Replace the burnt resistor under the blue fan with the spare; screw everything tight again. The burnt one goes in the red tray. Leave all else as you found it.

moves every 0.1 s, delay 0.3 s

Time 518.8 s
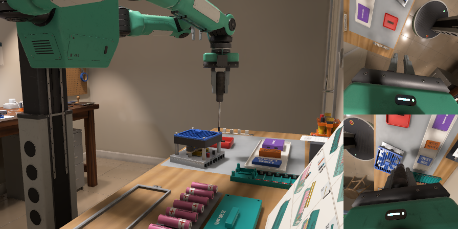C509 R541521497500600500600500496029e476446434 L527472569499600500402499518018e512445657

R500499500501441499500
R499499500501442499500
R498499500501442499500
R498499500501441499500
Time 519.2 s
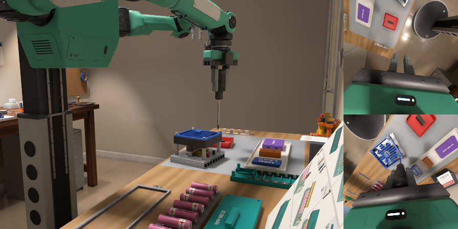C509 R541520497499600500573501569029e476447433 L527472569499600500402499518018e512445657

R499498499500441499500
R499498499500441499500
R498499500501442500500
R498499500501442500500
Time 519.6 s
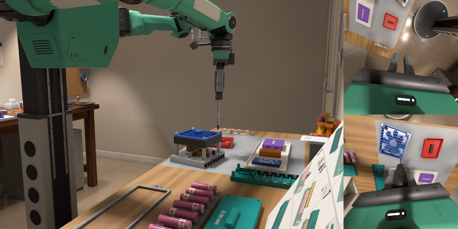C509 R541520497500600500504500600029e476448433 L527472569499600500402499518018e512445657

R499499500501442499500
R498499500500441499500
R498499500500441499500
R498498500500441500500
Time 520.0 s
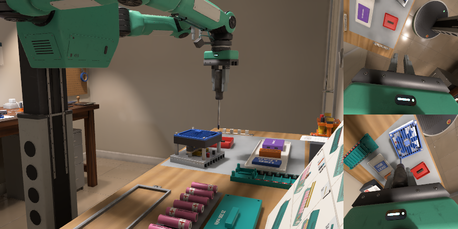C509 R542520497500600500426500567029e476450433 L527472569499600500402499518018e512445657

R498499499501441500500
R498499500501441500500
R498499499501442499500
R498498500500441499500e501499502
